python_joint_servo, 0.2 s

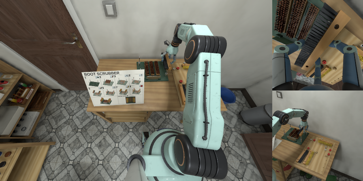R joints 7 55 53 3 66 79, 657 -73 151, 0 4 -100, 5 -100 -4, 68, tips 0 -47 147, 35 21 146, -33 20 146. Torso joints 308. Base. Head 0 62. Camera 34 210 741, 47 0 -88, 0 -100 0
arm.servo_j([0.125, 0.960, 0.934, 0.059, 1.159, 1.375])
arm.gripper.move(0.068)
arm.move_thumb(0.000, -0.047, 0.147)
arm.move_index(0.035, 0.021, 0.146)
arm.move_middle(-0.033, 0.020, 0.146)
torso.move(0.308)
base.move(0.000, 0.000, 0.000)
head.move(0.001, 1.082)

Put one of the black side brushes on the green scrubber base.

arm.servo_j([0.125, 0.966, 0.935, 0.060, 1.152, 1.374])
arm.gripper.move(0.053)
arm.move_thumb(0.000, -0.036, 0.146)
arm.move_index(0.035, 0.015, 0.146)
arm.move_middle(-0.031, 0.012, 0.145)
